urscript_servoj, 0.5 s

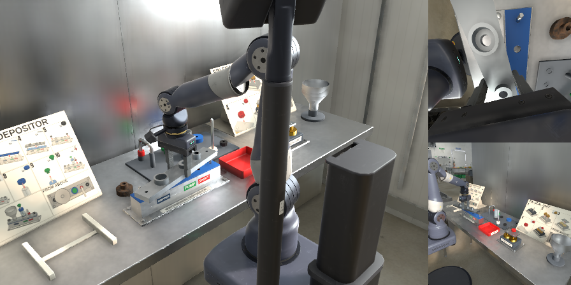R joints -15 7 106 0 67 93, 363 79 1031, 0 -1 -100, 98 21 0, 56. Torso joints 497. Base. Camera -495 692 1647, 67 -59 -45, -67 -74 -2
servoj([-0.2581, 0.1304, 1.8541, -0.0063, 1.1617, 1.6155])
rq_move(126)
set_torso([0.497])
set_base([0.000, 0.000, 0.0000])

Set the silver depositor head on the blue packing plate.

servoj([-0.1709, 0.1157, 1.8863, -0.0103, 1.1370, 1.7503])
rq_move(151)
set_base([0.000, 0.000, -0.0006])
